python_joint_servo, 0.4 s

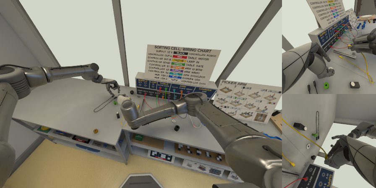R joints 63 23 -90 109 -6 -81 28, 615 75 991, 77 -36 -53, 42 91 0, 0, tips 17 40 135, 17 61 136, 7 48 68, -11 46 60. L joints 78 55 -88 79 137 -43 -32, 691 181 983, -28 -26 -93, -59 80 -5, 17, tips 15 -27 134, 17 -74 135, 7 -47 80, -11 -43 71. Torso joints 798. Base. Camera 139 -1 1501, 72 -3 -70, -3 -100 0
right.servo_j([1.104, 0.395, -1.571, 1.897, -0.102, -1.420, 0.496])
right.gripper.move(0.000)
right.move_thumb(0.017, 0.040, 0.135)
right.move_index(0.017, 0.061, 0.136)
right.move_middle(0.007, 0.048, 0.068)
right.move_ring(-0.011, 0.046, 0.060)
left.servo_j([1.367, 0.964, -1.535, 1.386, 2.386, -0.750, -0.551])
left.gripper.move(0.017)
left.move_thumb(0.015, -0.027, 0.134)
left.move_index(0.017, -0.074, 0.135)
left.move_middle(0.007, -0.047, 0.080)
left.move_ring(-0.011, -0.043, 0.071)
torso.move(0.798)
base.move(0.000, 0.000, 0.000)

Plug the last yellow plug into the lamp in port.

right.servo_j([1.229, 0.379, -1.503, 1.980, -0.021, -1.643, 0.408])
right.move_thumb(0.022, 0.074, 0.118)
right.move_index(0.024, 0.026, 0.118)
left.servo_j([1.336, 0.907, -1.496, 1.282, 2.442, -0.807, -0.536])
left.gripper.move(0.018)
left.move_index(0.016, -0.074, 0.135)
left.move_ring(-0.011, -0.043, 0.072)
torso.move(0.797)
